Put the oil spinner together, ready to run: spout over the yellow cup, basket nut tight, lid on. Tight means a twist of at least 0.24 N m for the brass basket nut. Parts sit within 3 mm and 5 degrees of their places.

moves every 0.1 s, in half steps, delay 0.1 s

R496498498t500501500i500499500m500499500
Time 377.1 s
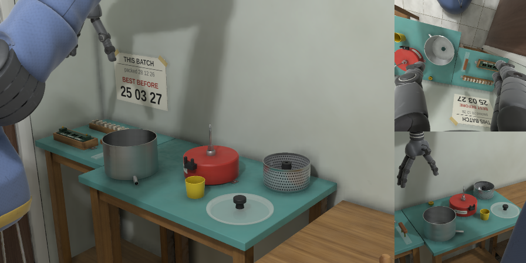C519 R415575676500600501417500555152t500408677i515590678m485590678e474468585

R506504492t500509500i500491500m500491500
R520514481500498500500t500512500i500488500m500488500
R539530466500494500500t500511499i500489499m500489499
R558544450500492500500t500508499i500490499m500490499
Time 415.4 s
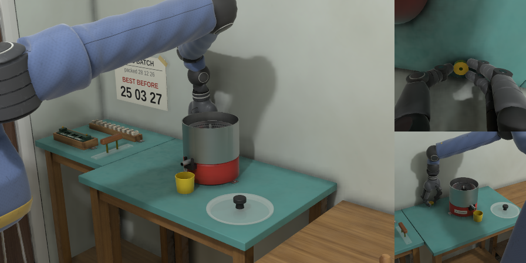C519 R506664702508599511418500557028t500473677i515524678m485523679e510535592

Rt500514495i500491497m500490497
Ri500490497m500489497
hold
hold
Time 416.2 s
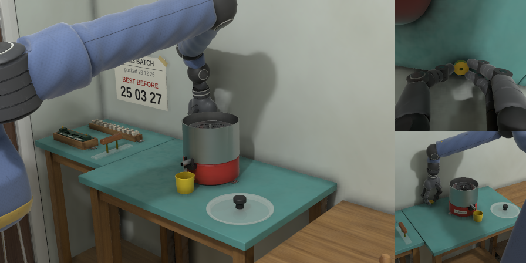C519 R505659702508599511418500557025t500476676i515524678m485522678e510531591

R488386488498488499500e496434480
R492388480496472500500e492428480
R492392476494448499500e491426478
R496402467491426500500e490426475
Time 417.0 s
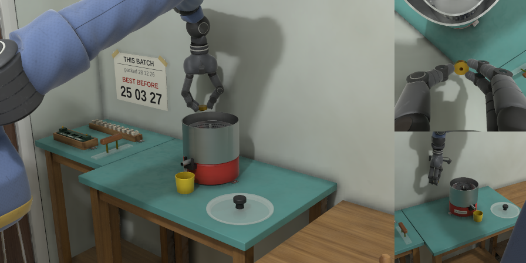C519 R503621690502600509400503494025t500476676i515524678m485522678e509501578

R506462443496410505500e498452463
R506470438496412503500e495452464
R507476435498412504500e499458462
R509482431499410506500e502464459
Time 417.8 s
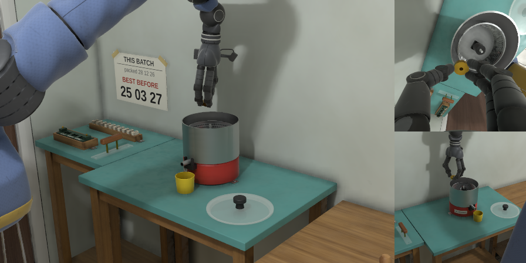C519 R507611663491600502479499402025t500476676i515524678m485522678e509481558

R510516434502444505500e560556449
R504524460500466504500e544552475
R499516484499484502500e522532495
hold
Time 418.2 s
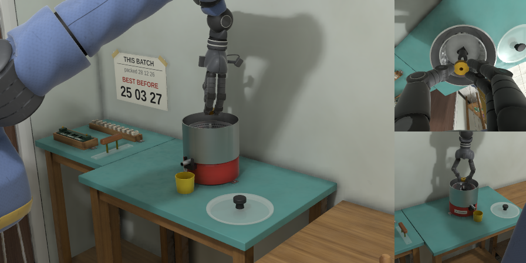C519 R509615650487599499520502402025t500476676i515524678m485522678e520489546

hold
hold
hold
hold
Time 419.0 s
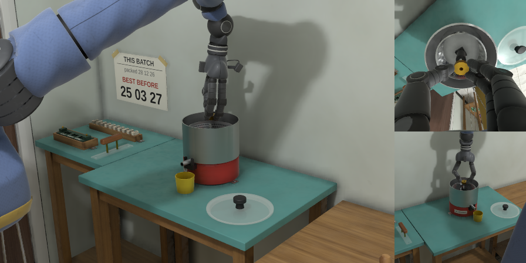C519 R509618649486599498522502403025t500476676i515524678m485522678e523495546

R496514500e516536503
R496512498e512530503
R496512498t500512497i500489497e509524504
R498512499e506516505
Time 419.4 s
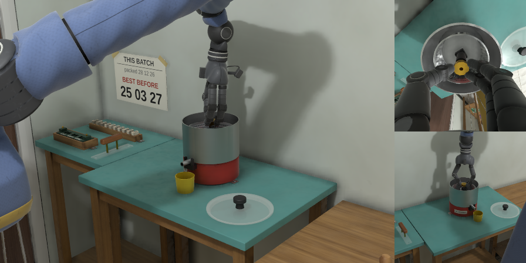C519 R509623649486599499522502403025t500476676i515524678m485522678e527502546

hold
hold
R498500499
hold
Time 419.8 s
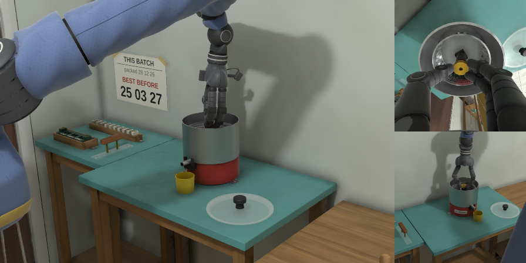C519 R508624650487599499522502403025t500475677i515523678m485521678e527503547

R498496499
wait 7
Ri500491497m500491497
Rt500506498i500496499m500496499
Rt500499500i500501500m500501500
Rt500498500i500502500m500502500
Rt500497500i500503500m500503500
Rt500497500i500504500m500504500
Rt500497500
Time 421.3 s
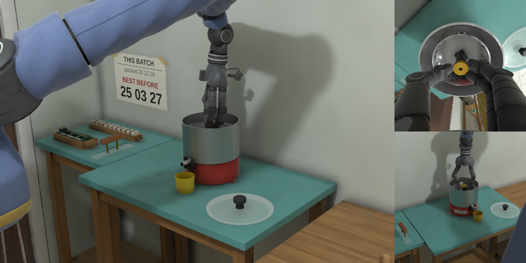C519 R509624650486599499522502403030t500472677i515525678m485524678e527503547

R496496500m500504500
hold
R496498500503492495500i500501500e502510505
R494500499503482488500e504516506
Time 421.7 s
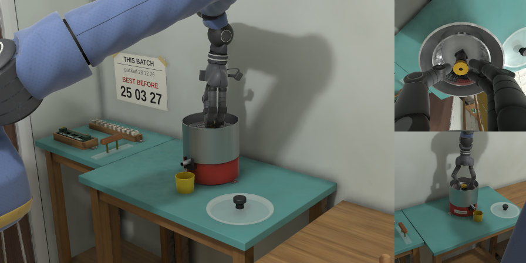C519 R509624650486599499522502403036t500469677i515528678m485528678e527503547

R492502498503474484500
R490500502502470481500e492496516
R492498503503478486500
hold
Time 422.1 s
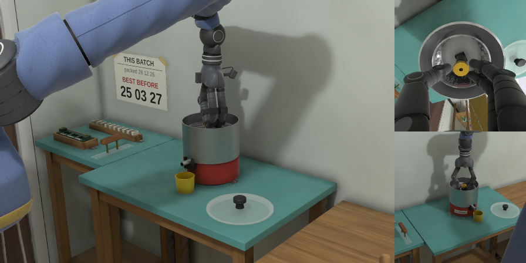C519 R508625650497600500538501408037t500469677i515529678m485529678e527503548

R498496499501498498500
Rt500501500m500499500
Rt500506500i500495500m500495500
hold
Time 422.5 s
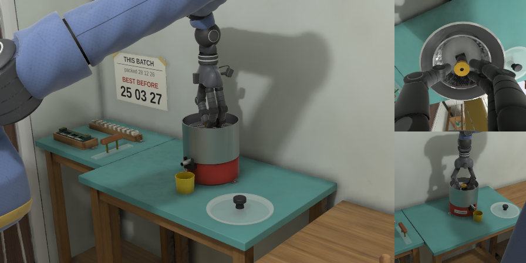C519 R508625650500600500542500409037t500469677i515529678m485528678e526502549

Rt500506500m500495500
Rt500506500i500501500m500499500
R498498499t500506500i500501500
Rt500502499i500497499m500497499
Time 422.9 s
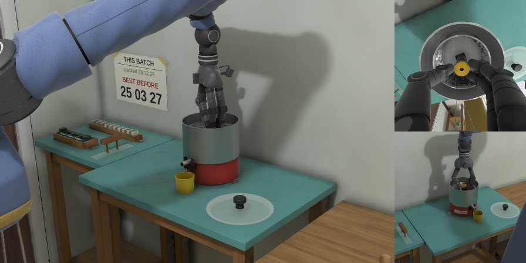C519 R508625650500600500542500409027t500477677i515526678m485525679e526502549

Rt500505497i500493498m500493498
Rt500509496i500490498m500490497
Ri500493498
Rm500492498
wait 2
R497498501500540500500t500510497
R497498501500582500500i500494498m500492497
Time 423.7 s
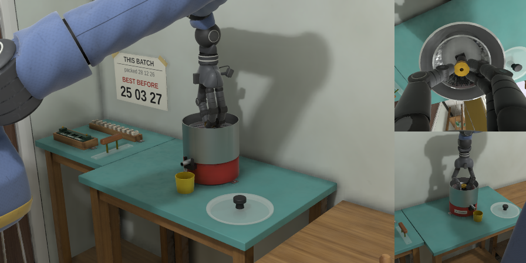C519 R508625650500600500542500409024t500477676i515524678m485523678e526502549

R498498499501600498500t500510496i500493498m500491497e513530502
R496498498499602497500
R496498498498602499500e510526503
R496498498500602500500
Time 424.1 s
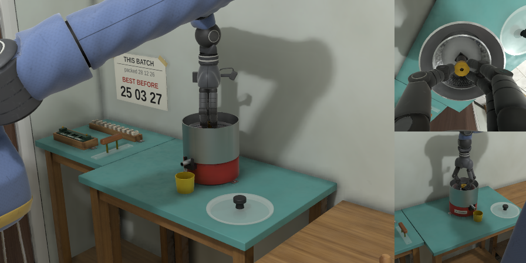C519 R508625650500600500479500402024t500477676i515524677m485523678e529507548

R496498500500600500500
R494498499500600500500e508526502
R494498499498602499500
R494498499499602497500
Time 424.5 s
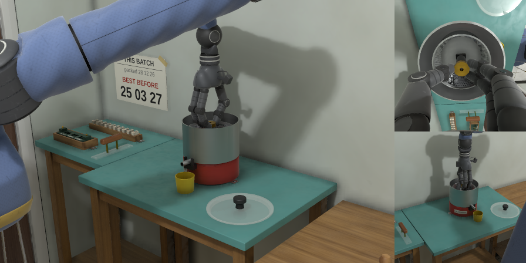C519 R509625650499600500419500441023t500477676i515524677m485523678e531512547

R493498501501602498500e509526500
R493498501501602498500
R493498501500600500500
R495498502500600500500m500494498e507522499
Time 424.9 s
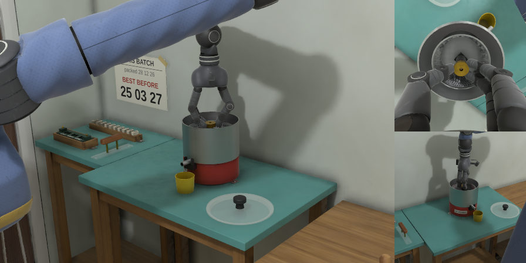C519 R509625649500600500401500511024t500476676i515523677m485522677e532516547

R495498502500600500500
R495498502501600498500
R495498502501596498500e504514502
R494498504500594500500e496488505
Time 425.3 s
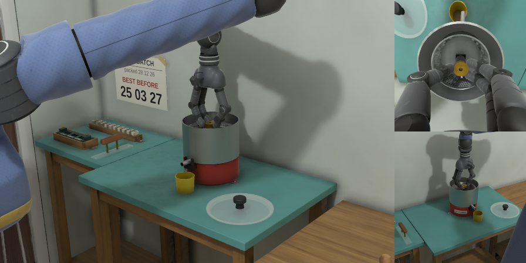C519 R509625649500600500432500574024t500476676i515522677m485521677e534521546

R494498504500596500500
R494496504500600500500e502508501
R496498503501598498500i500496499m500495499
R496498503501594498500i500497499e503510499
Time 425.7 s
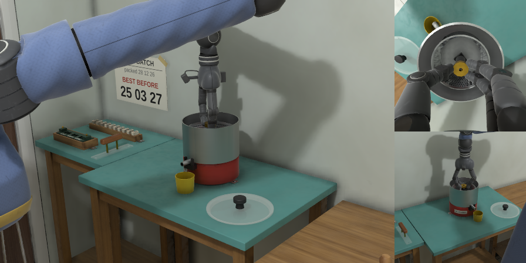C519 R508625649500600500496500600024t500475676i515522677m485521677e534520547

R495498502501596498500t500506499i500498500m500498500e501506503
R496498503500598500500t500499500i500501500m500500499
R496498503500582500500t500498500i500502500m500502500e504514502
R496498503500544500500t500497500i500503500m500503500
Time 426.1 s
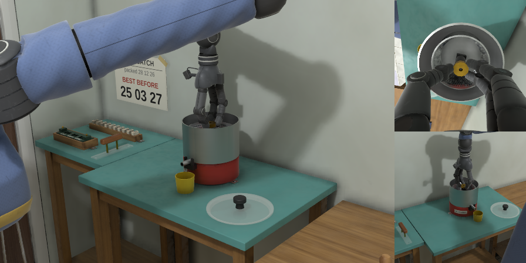C519 R508625649500600500561500579025t500474677i515522677m485522678e534521547

hold
Rt500500499m500502500
hold
hold
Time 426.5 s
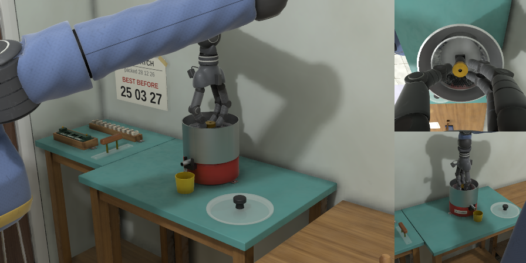C519 R508625650500600500575501566031t500471677i515525677m485525678e534522547

R498498499500464500500e490470502
R498498499500426500500e486456502
R496494498502406501500
R496496498502402501500t500501500e493480501
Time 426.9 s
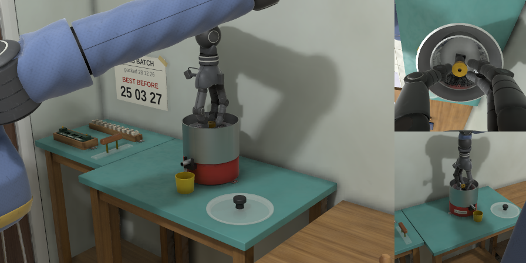C519 R508625650500600500549500587031t500471676i515525677m485525677e532516547

R498498499500400500500
R498498499500400500500
R497498501500398500500e494486504
R498496499500400500500
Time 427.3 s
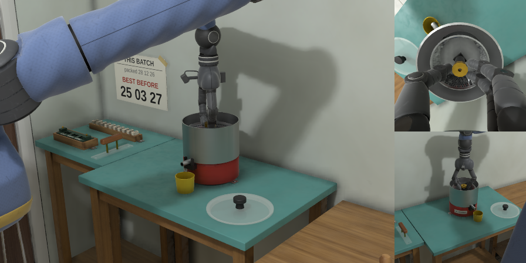C519 R508625649500600500479500598031t500471676i515525677m485525677e531512547

R497496501500400500500e488476505
R497496501499400502500
R497496501500398500500
R498498499500402500500
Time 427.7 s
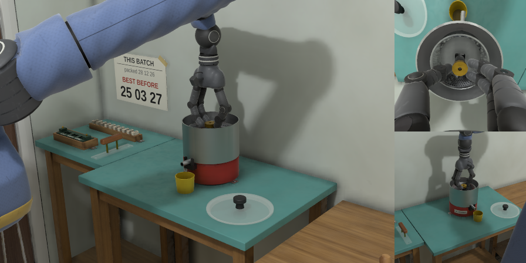C519 R508625650500600500419500559031t500471676i515525677m485525677e529507548

R498498499500408500500
R497496501501410503500
R496496500499406502500
R496496498500402500500m500501500
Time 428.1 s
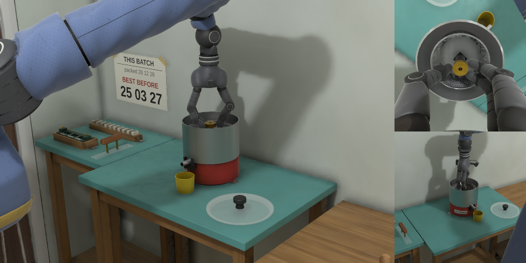C519 R508625650499600500400499495031t500472676i515525677m485525677e527504548

R497496501502400501500e488478507
R498498499502398501500i500501500m500501500
R496496500500398500500
R496498500500398500500e484476510
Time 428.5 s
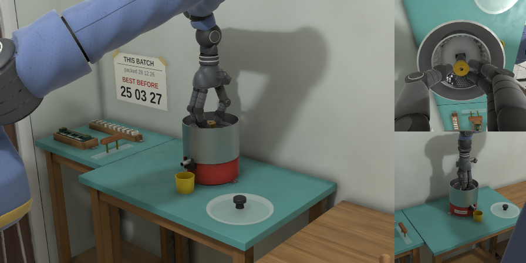C519 R508625650500600500429500430032t500472676i515526677m485526678e525499549

R497496501500398500500t500499500m500501500
R496496498500396500500i500501500
R495496497502396501500e480474508
R496496498502394501500
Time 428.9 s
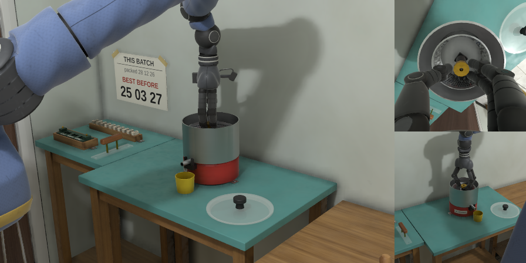C519 R508625650500600500495500400033t500471676i515527677m485527678e521493551

R496496498500394500500
R496496498500394500500e478474514
R498498499500396500500m500501500
R498496499500396500500
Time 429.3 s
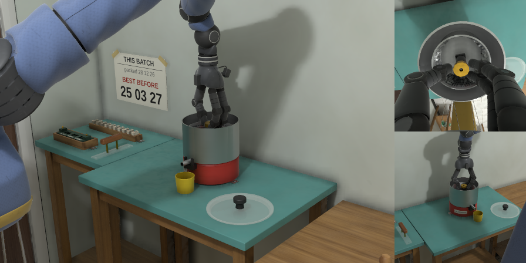C519 R508625649500600500566500425034t500471676i515527678m485527678e516486553

R496496498499396502500t500504500i500496500m500496500e474474516
R496496498499396502500e479480512
R498496499502408501500t500504500e492494507
R499498497502444501500t500499500i500496500m500501500
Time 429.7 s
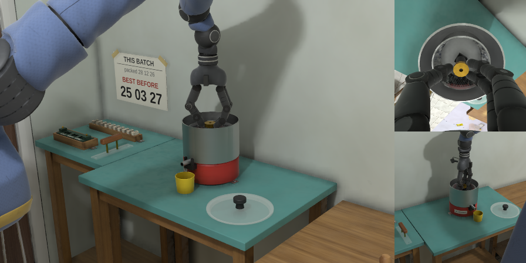C519 R508625649500600500599500489029t500473677i515524678m485524678e510480555

R498498499500480500500t500503499i500499500m500499500
Rt500507498i500497499m500496499
Rt500510497i500496498m500493498
Rt500507498i500497499m500496499
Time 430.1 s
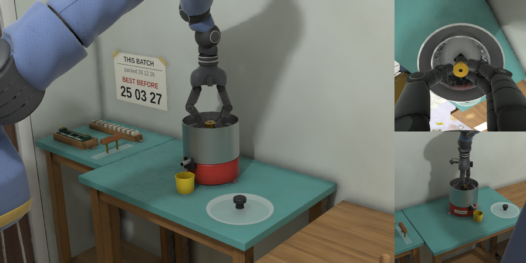C519 R508625649500600500600500506026t500474676i515522677m485523678e510480555

R498496499t500507498i500497499m500495499
R498496499500526500500e524530492
R498496499500566500500t500509497i500496499m500494498
R500498500500596500500t500509497i500494499m500492498
R498496499501604498500t500510497
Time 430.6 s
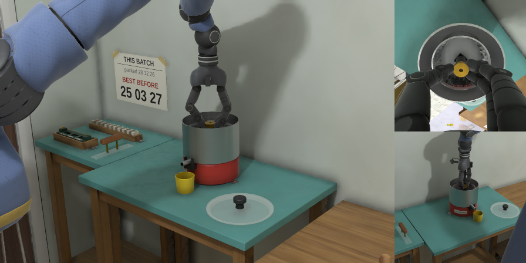C519 R508625649500600500599500484025t500475676i515522677m485523678e514484553

R498496499499606497500
R498498499498606499500e523534498
R498498499500604500500
R496498498501604498500
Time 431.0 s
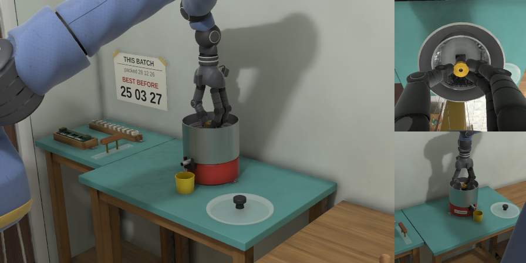C519 R508625650500600500561500421024t500475676i515521677m485522678e519491551

R496498498501604498500e520536496
R496498498498604499500
R496498498498606499500
R496498498500606500500e517532497
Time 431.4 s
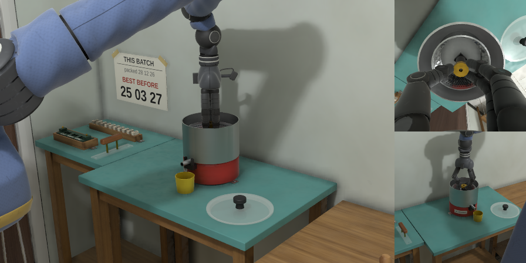C519 R508625650500600500490500400024t500475676i515521678m485522678e523497550

R496498498501604498500
R496498498501602498500
R496498500500600500500e514530498
R496498500500600500500
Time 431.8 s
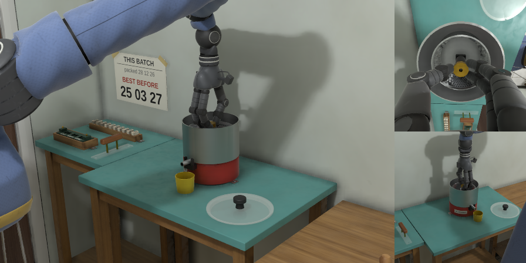C519 R509625649500600500425500434024t500475676i515521678m485522678e527503548

R496498500498600499500
R496498500498600499500
R496498500501600498500e512528499
R496498500501600498500
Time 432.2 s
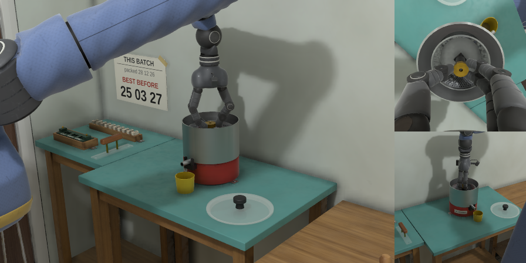C519 R509626649500600500400500500024t500475676i515521678m485522678e529509547

R496498500501600498500e509524500
R497498501500600500500
R497498501500600500500e509526500
R497498501500600500500
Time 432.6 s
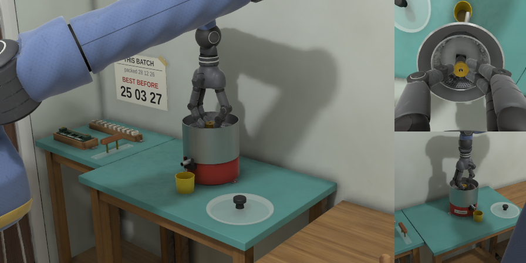C519 R508626649500600500425500566024t500475676i515521678m485522678e531513547

R497498501499600497500e505520503
R497498501499600497500
R497498501499600497500
R497498501500600500500e507522499
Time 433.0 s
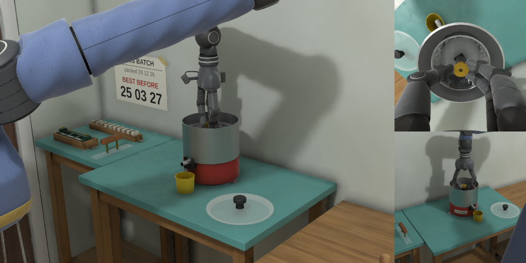C519 R508626649500600500488500599024t500475676i515521678m485522678e533517547

R498498499500600500500t500505499i500498499m500497499
R498498499501600498500t500499500i500501500m500501500
R498498499499582497500t500498500i500502500m500502500
R498498499500546500500t500497500i500503500m500503500e501508503
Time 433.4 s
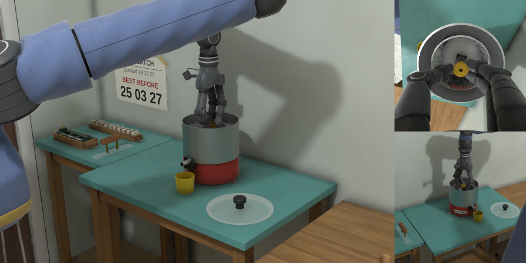C519 R508626649500600500556500583025t500474677i515522677m485523678e534521546

Ri500503500m500503500
hold
Ri500501500
Ri500501500m500501500
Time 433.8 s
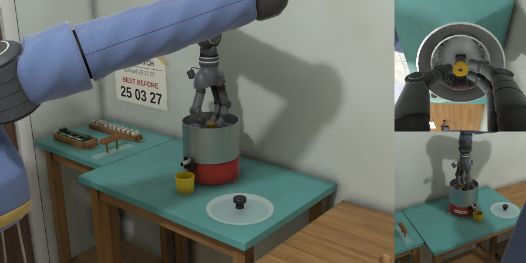C519 R508626649499600500572500570032t500472677i515525678m485526678e534522546

Ri500501500m500501500
R496498500i500502500
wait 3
R496496498500460500500
R496496498500420500500
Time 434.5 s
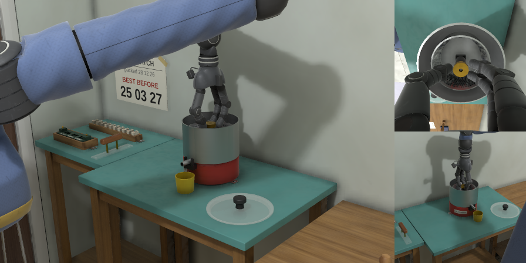C519 R508626649499600500571500570033t500472677i515527678m485527678e534522546

R498496499500402500500e495484502
R498498499500400500500
R497496501500400500500
R497496501500400500500e494484504
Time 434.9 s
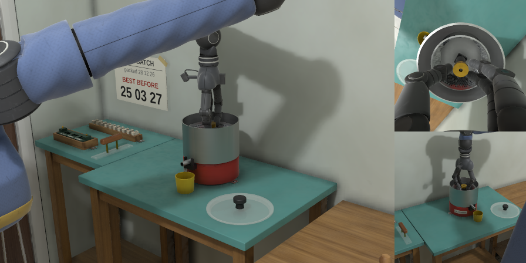C519 R508626649500600500516500599033t500471677i515528678m485527678e533519546

R498496499500402500500
R498496499500402500500e494482504
R497496501500400500500
R497496501500400500500e491480505
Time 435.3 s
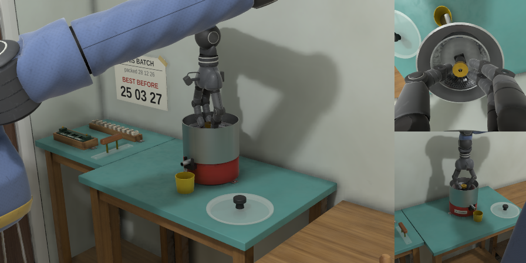C519 R508626649500600500447500585034t500471677i515528678m485527678e532515547

R497498501499400502500
R497496501499402502500
R498496499502402501500e492482503
R496498500502400501500
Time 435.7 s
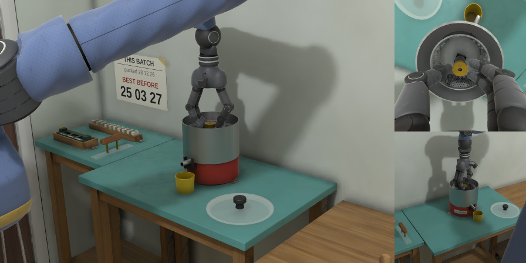C519 R508626649500600499404500529034t500471677i515528678m485527678e530510548

R496496498500400500500
R497496501500400500500e489480508
R497496501500398500500
R496496500502396501500e486476506
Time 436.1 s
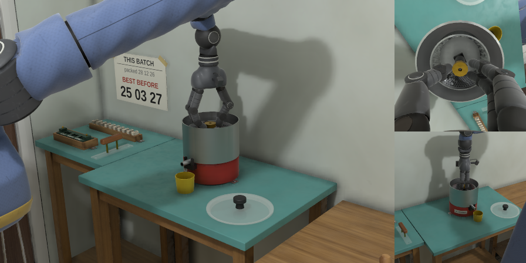C519 R508626649500600500409500458034t500471677i515528678m485527678e528505548

R496498498500396500500
R498496499500396500500
R496496500500396500500e487478509
R496496500499396502500
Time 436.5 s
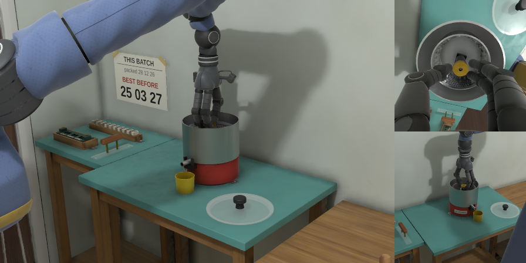C519 R508626650500600500462500407034t500471677i515528678m485527678e525500549

R496496500501396503500e483474507
R496496498502398501500
R496496498502396501500
R496496498500396500500e480474513
